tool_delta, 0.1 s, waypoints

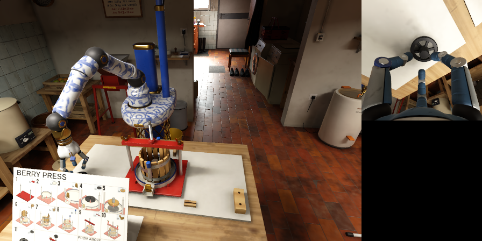R -510 656 690, 0 100 1, -99 0 -13, 44, tips 0 -30 146, 26 15 146, -26 15 147. Base. Camera 1545, -2 52 86, 100 3 0

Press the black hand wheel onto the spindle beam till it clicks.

R500501511500501500501t500500500i500500500m500500500 B500500500
